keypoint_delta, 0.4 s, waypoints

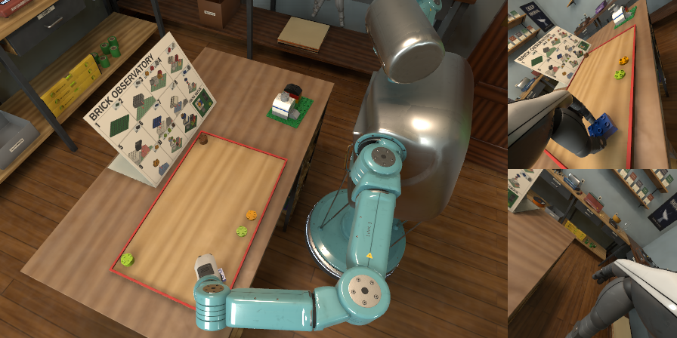R 289 684 1142, 0 100 0, -82 0 57, 96, tips 15 -12 123, 21 106 124, 4 106 125. L -101 847 217, 0 100 0, 40 0 -92, 14, tips 15 -27 124, 16 -68 125, 7 -44 65. Base. Camera 888, 1 83 55, 100 -1 0

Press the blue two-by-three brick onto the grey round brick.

R500500500 L504433535497499514507500488t502482495i502517495m500499498
